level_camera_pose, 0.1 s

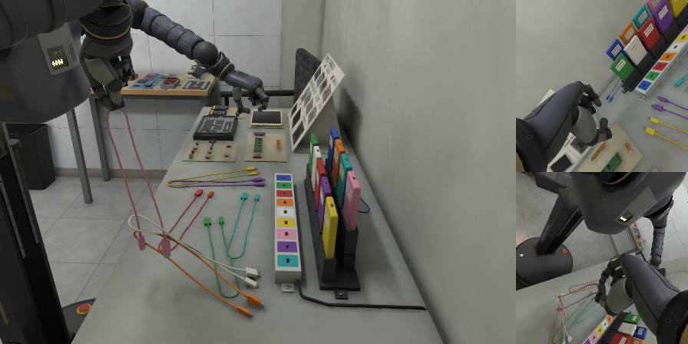R -227 187 607, 14 98 10, -58 0 81, 0, tips 18 39 107, 20 51 108, 6 46 62, -10 43 56, -22 42 51. L -5 352 1121, 30 96 -1, -88 28 38, 14, tips 17 -26 107, 17 -67 107, 6 -43 75, -10 -40 66, -21 -39 60. Base. Camera 1265, 0 44 90, 100 -1 0
R443547402514598510442500581000t500500500i500500500m500500500r500500500l500500500 L499588530530596499412528538014t500500500i500500500m500500500r500500500l500500500 B500500500

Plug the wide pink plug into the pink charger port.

R444554400514598510442500581000t501508496i501493496 Li500500499r499500500
